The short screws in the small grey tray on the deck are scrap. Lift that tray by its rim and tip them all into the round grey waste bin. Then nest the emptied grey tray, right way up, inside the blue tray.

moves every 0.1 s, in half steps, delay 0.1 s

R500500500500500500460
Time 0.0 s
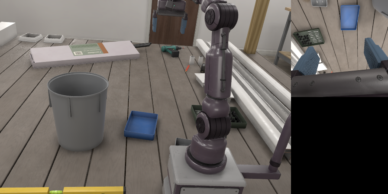C526 R524553501500600500400500497094e550525433

R504508499500498500460
R510522498500494500460
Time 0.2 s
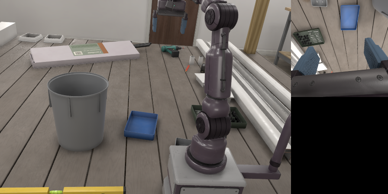C526 R524553501500600500400500497084e550525433

R520542496500486500460
R527564493500476500478
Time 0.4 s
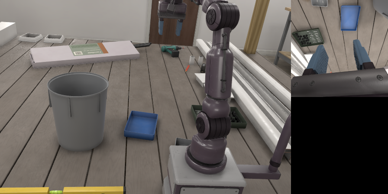C526 R526556500500600500400500494044e551525432

R535580490500468500500
R538588491500466500500
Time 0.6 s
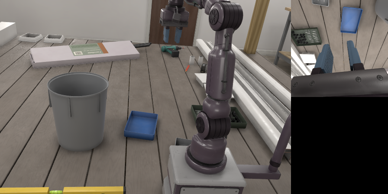C526 R529564500500600500401500484032e552525429

R538588491500464500500
R538588491500464500500
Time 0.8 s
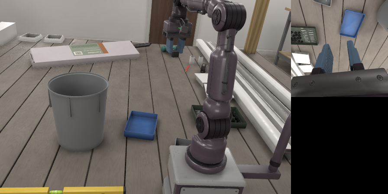C526 R533574499500600500404500471032e553524426

R538588491500464500500
R538590491500464500500
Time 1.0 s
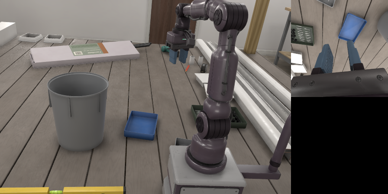C526 R537584498500600500409500459032e554524425

R536590492499464498500
R536590492499464498500
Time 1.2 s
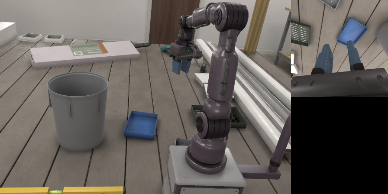C526 R541593497499600500415500447032e554524425

R534590493500464500500
R533590491500464500500
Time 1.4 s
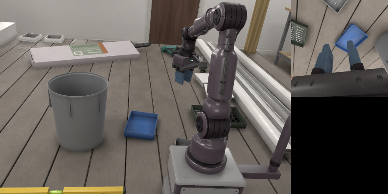C526 R545603496500600500423500436032e554524427

R533590491500464500500
R531590492500462500500
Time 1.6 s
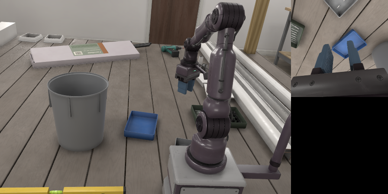C526 R548613495500600500433500426032e554525430

R530590494502462499500
R528592495502464499500
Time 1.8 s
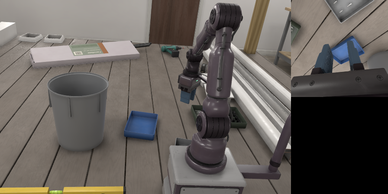C526 R552623494500600500444499417032e554526435

R526592494500464500500
R524592495500464500500
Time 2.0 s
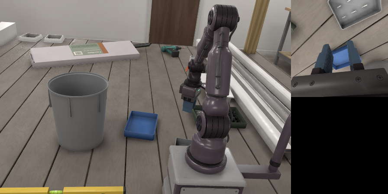C526 R555633494500600500455500411032e554528442

R519588494500468500500
R516580496500472500500
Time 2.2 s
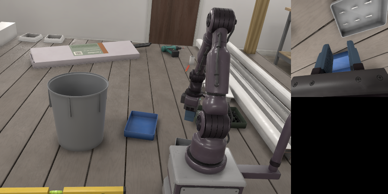C526 R557643493500600500468500405032e556531450

R510562498502480499500
R504540499
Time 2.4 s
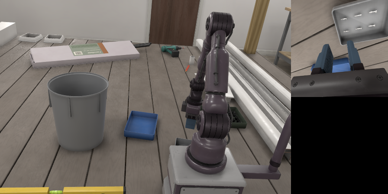C526 R559652493500600500477500403032e557535457

R500522500
R500508500
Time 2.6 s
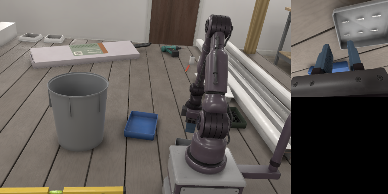C526 R559655492500600500479500402032e558537461

hold
hold
R500502500
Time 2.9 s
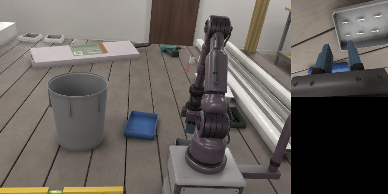C526 R559656493500600501479501402032e558538462

R503520503
R504540505
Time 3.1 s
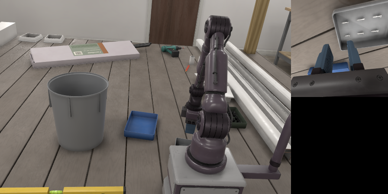C526 R559656493500600501479501402032e558538462

R504558505498498501500
R504566505
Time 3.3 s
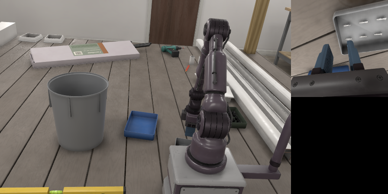C526 R559661493500600500479500402032e558541466

R503558503
R502542499
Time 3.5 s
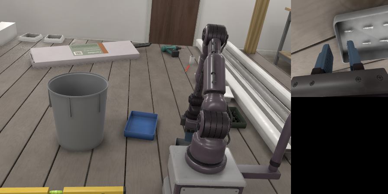C526 R560669494500600499480499402032e559547472

R500526500
R500516500
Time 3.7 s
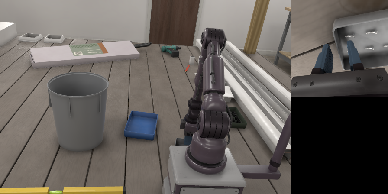C526 R560673494500600500479500402032e560550475

R500508500
hold
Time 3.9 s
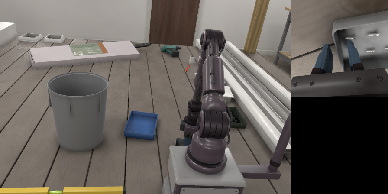C526 R560674494500600500479500402032e560552477

hold
R498498501502500499468
hold
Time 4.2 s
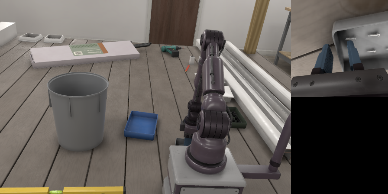C526 R560674494500600500479500402032e560552477

R500500500
hold
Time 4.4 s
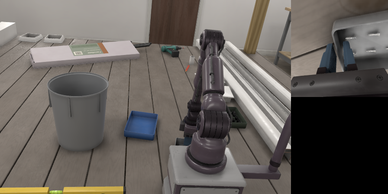C526 R560674494500600501480501402007e559552477

R502498499
R500486500
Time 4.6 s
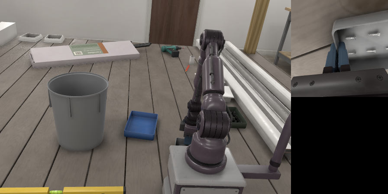C526 R560674494500600500479500402002e559552477

R500466500
R497436499498502501500
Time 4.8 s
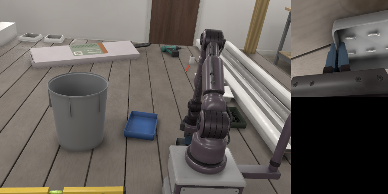C526 R560673494500600501479501402002e559551476

R494412496498506501500
R488406496500518500500
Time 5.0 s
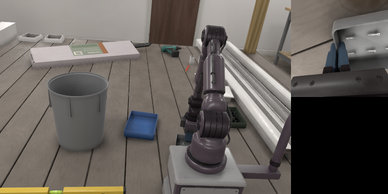C526 R560667494500600500479500402002e559546471

R482412492500530500500
R478420489498536501500
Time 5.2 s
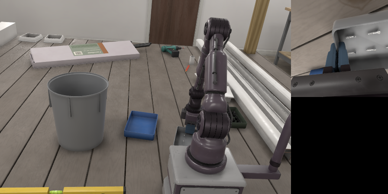C526 R559656493500600501474501404002e558539463

R475428491498538501500
R472432490500540500500
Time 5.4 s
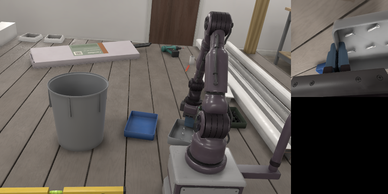C526 R556647492500600500461500408002e556533455

R469434487500538500500
R464438484500538500500
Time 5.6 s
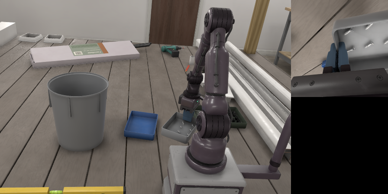C526 R553640491500600501448500415002e553530448

R462440485498538501500
R459442484498538501500
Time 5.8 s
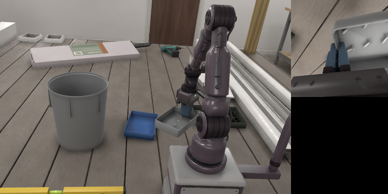C526 R550633489500600501436501423002e552527440

R457442483500538500500
R451446481500538500500
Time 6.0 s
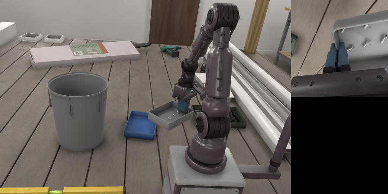C526 R545627488500600500426500433002e552525434

R449448480500538500500
R449450480498538501500
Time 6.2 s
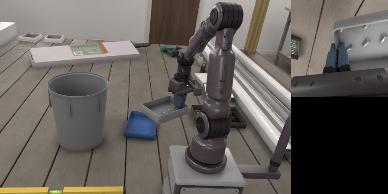C526 R540621486500600501417501444002e553524429

R446452478499538503500
R445456477501540502500
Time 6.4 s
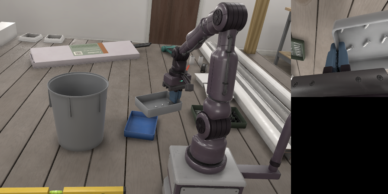C526 R535615483501600500410501456002e553524424

R444458477500540500500
R442460478498538501500
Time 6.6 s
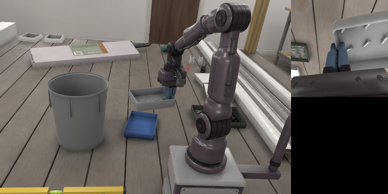C526 R529610481500600501405500470002e554524421

R439462477498538501500
R438464475500538500500
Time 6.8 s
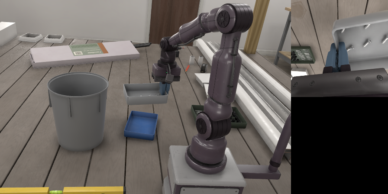C526 R522606478500600500401500484002e554524419

R438466473501538502500
R438470473501538502500
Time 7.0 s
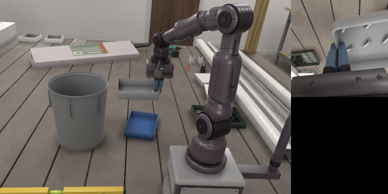C526 R516602476501600500400501498002e554524418

R436472474498540501500
R436476474495538498500
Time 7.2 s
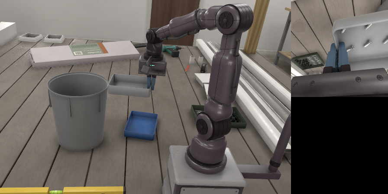C526 R509599473500600500401500512002e554524418

R438476473492538497500
R438480473490536497500
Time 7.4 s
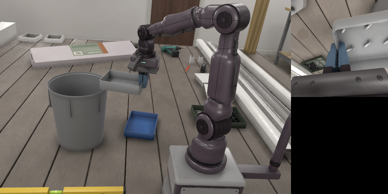C526 R502596470501600499403502526002e552524420

R439482472488536496500
R439484472486536497500
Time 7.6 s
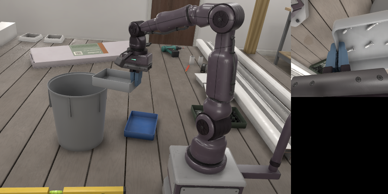C526 R495593467502600495408504539002e550524423

R437486471486536497500
R437490471484534498500
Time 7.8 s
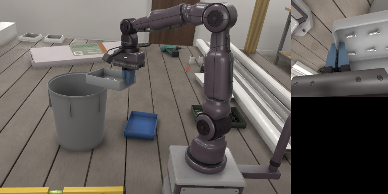C526 R489592464503599489414508550002e547525426

R437490471485534500500
R434492470487530501500
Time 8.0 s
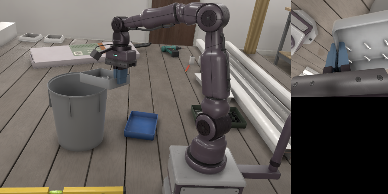C526 R482591461503599483421512560002e543526430

R435494472492524501500
R449498480494514502500
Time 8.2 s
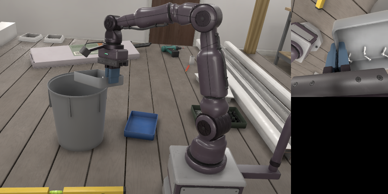C526 R475590458501598478429516569002e540527433

R467500487498506501500e479506502
R484500493500502500500
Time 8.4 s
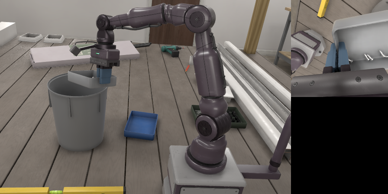C526 R469589455499597476433517572002e536528435

hold
hold
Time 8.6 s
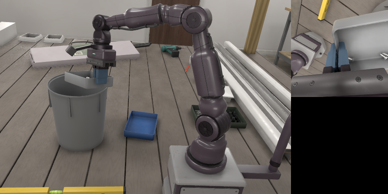C526 R467589454499597476434517573002e535528435

R498492501494502502500
R492484501488506503500
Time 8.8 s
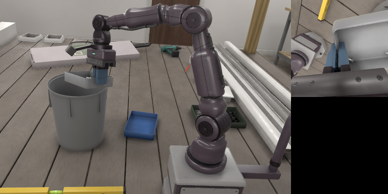C526 R467589454499597476434517573002e535528435

R484474502477510503500
R478468504469512504500
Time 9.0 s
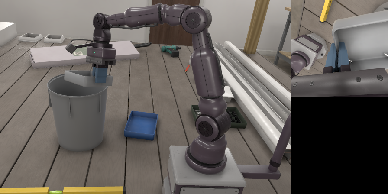C526 R466588454497596472435520573002e534529435

R473466507465514505500
R470466510465514505500
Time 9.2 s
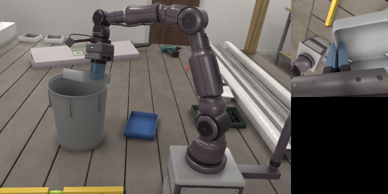C526 R464584455495592461438528574002e533530438

R467468513466516507500
R464470517467516509500
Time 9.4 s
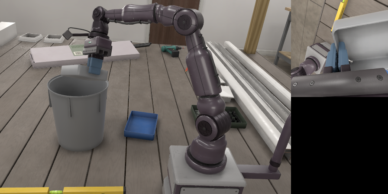C526 R461581456491586450442536573002e530532442

R463472521467514509500
R464474523465514510500
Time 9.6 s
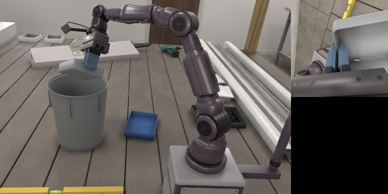C526 R457577457485579440445543571002e528535446

R467478526466516511500
R468478528468516511500
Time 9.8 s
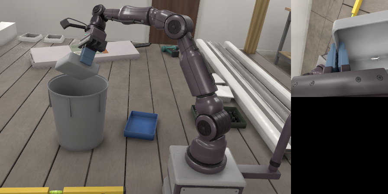C526 R453574460479570432447551568002e525538451

R471480529468514513500
R475482529467514515500
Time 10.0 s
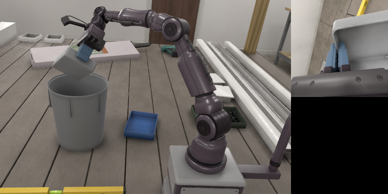C526 R450572463473560425449557564002e524542455

R480484532467516515500
R487484531469516514500
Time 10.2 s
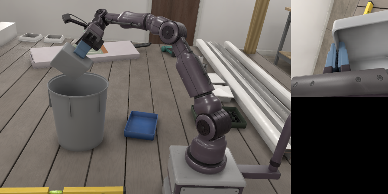C526 R447570466466549420448561560002e523545459

R494486533469514514500
R500488532468514517500
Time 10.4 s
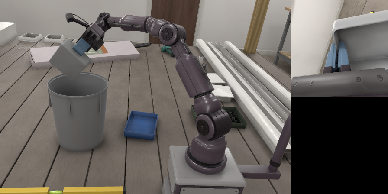C526 R445568470459537417448565555002e524547462

R506492530469514519500
R509492529471516518500
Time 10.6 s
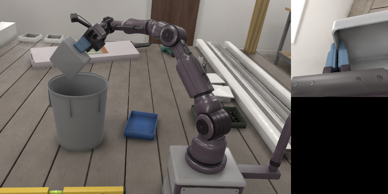C526 R445567473452524416447569550002e525549465

R509494529471516518500
R512496530471514520500
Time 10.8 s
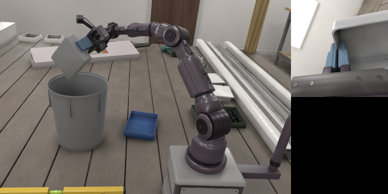C526 R446566476446511417445570545002e528549467

R516496528472514522500
R517496527474514521500
